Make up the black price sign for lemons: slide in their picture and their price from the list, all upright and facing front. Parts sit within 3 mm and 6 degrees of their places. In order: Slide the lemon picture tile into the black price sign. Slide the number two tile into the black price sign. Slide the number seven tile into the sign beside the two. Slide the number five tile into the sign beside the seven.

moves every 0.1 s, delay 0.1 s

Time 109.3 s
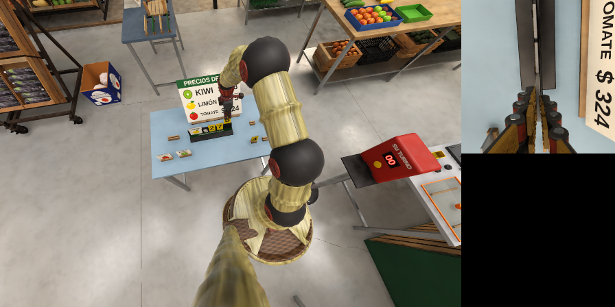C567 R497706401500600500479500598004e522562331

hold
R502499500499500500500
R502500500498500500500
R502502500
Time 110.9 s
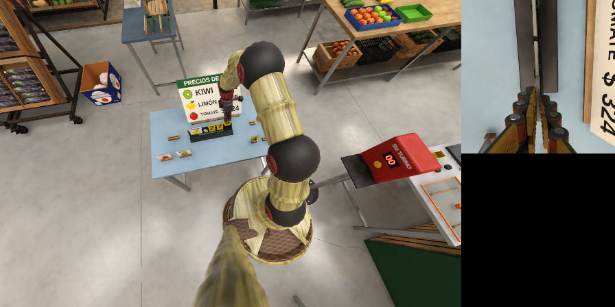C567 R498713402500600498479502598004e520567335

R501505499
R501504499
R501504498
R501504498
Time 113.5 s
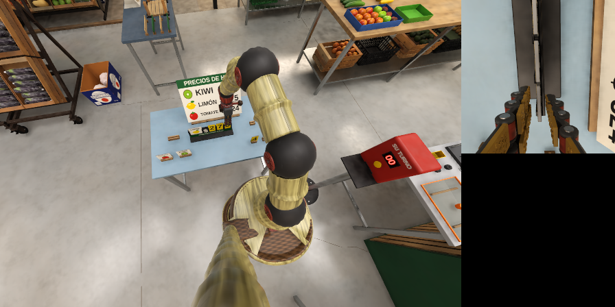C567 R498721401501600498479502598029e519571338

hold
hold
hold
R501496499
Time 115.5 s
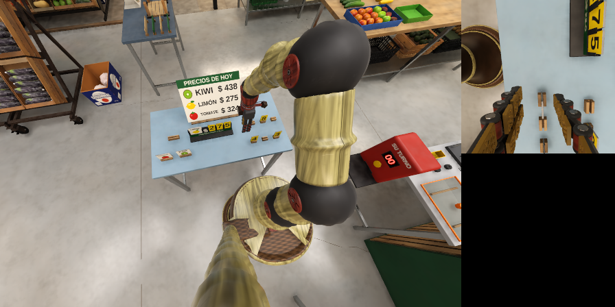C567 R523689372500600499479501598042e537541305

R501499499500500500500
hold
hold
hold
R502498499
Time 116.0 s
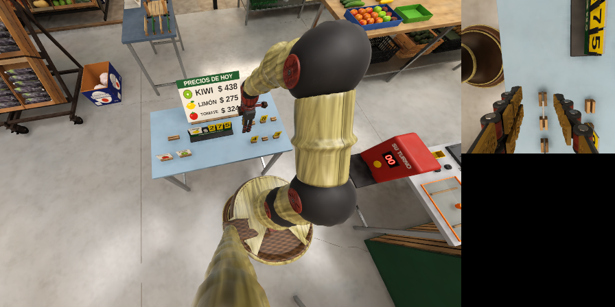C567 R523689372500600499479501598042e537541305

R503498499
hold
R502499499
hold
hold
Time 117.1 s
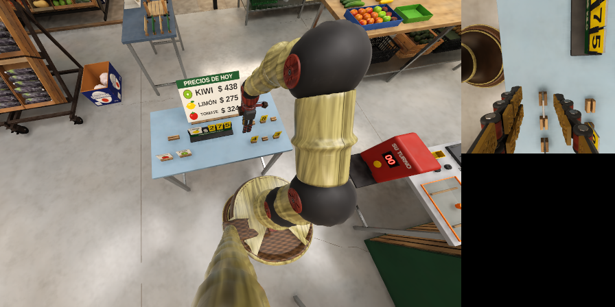C567 R523689372500600499479501598042e537541305

done
